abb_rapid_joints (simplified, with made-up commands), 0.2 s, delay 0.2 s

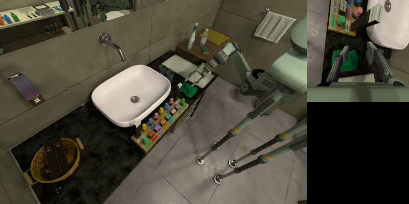R joints 35 97 -61 139 -88 84 -10, 529 265 184, 30 42 -85, 81 35 46, 49. Torso joints 617. Base. Camera 122 962 864, 46 -42 -78, -60 -80 7
MoveAbsJ [35.0,97.2,-61.1,138.5,-88.1,83.9,-10.3], v10, fine, tool0;
g_MoveTo 49.2;
Set_torso [617.2];
Set_base [0.0,0.0,0.0];

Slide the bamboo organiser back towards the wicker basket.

MoveAbsJ [36.6,92.0,-62.6,138.0,-86.9,81.5,-32.1], v150, fine, tool0;
Set_base [0.1,0.1,0.0];
